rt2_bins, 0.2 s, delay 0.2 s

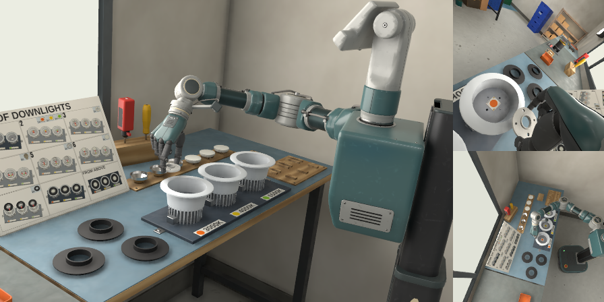R 580 -128 130, 0 1 -100, 9 100 1, 36, tips 15 12 124, 15 80 125, 7 45 63, -10 43 56, -22 41 51. Base. Camera 1 1110 664, 30 -89 -33, -93 -35 9

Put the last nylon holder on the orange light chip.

0 119 132 126 128 128 102 200 128 128 128 128 128 128 128 128 128 128 128 128 128 128 128 128 128 128
